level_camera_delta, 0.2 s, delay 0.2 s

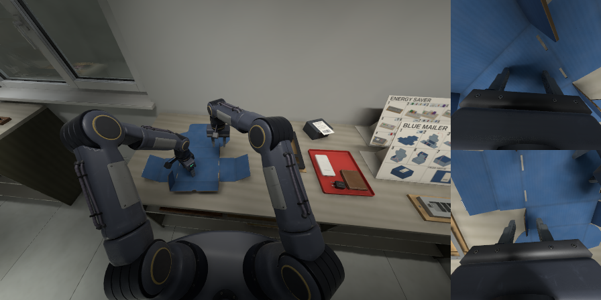R -34 599 539, 0 100 -3, -100 0 1, 44. L -199 698 439, 0 100 0, -70 0 71, 70. Base. Head 0 50. Camera 1513, 0 77 64, 100 0 0

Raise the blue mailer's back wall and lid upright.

R500549537500500500500 L499510498500500500501 B500500500 E500500
